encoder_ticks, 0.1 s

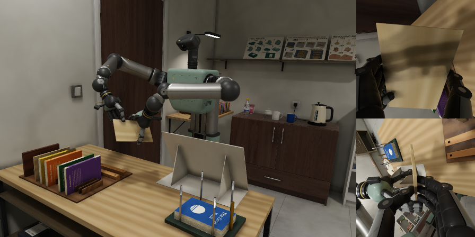R joints 117 35 -125 93 -27 45 -97, 572 -43 304, -12 67 -73, -9 -74 -66, 0, tips 0 -9 144, 23 9 146, 0 8 146, -23 8 146. L joints 92 42 -94 100 -49 27 48, 529 15 252, -10 -70 -70, 31 65 -69, 126, tips 0 74 144, 23 -71 146, 0 -72 146, -23 -71 146. Torso joints 770. Base. Camera 1349 1002 592, -74 -64 -21, -66 75 4
3385,2441,623,3107,1744,2564,941,0,0,-9,144,23,9,146,0,8,146,-23,8,146,3092,2521,984,3191,1488,2360,2593,126,0,74,144,23,-71,146,0,-72,146,-23,-71,146,770,0,0,2048

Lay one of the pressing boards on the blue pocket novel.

3384,2442,623,3107,1744,2566,940,0,0,14,131,23,-6,140,0,-7,139,-23,-8,138,3092,2521,984,3190,1488,2360,2593,111,0,46,152,23,-53,150,0,-59,151,-23,-54,150,770,0,0,2048
